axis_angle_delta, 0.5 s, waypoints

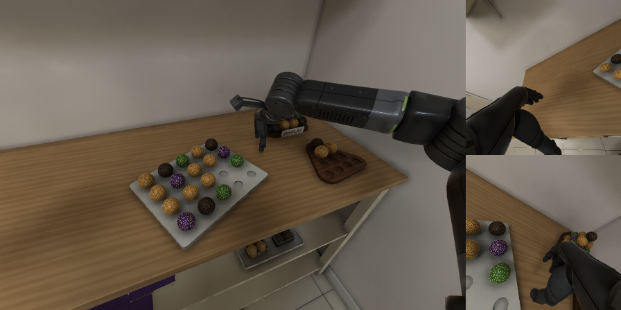R 613 -243 91, 0 0 -100, 98 -18 0, 40, tips 15 9 124, 15 84 126, 6 43 74, -10 40 66, -21 39 60. L 318 282 242, 0 0 -100, -88 -48 0, 96, tips 15 12 123, 21 -106 124, 4 -106 125, -13 -107 122, -28 -104 102. Base. Head -15 33. Camera 139 -22 451, 74 -21 -63, -25 -97 3

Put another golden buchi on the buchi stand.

right position: 1.0 16.3 -1.1; rotation: 0.09 -0.09 0.99 3.0; gripper: 3.9; thumb: 0.0 0.0 0.0; index: 0.0 0.0 0.0; middle: 0.0 0.0 0.0; ring: 0.0 0.0 -0.1; little: 0.0 0.0 0.0
left position: 0.0 0.1 0.0; rotation: -0.64 -0.77 -0.10 0.1
base: 0.0 0.0 0.0
head: -0.1 0.0
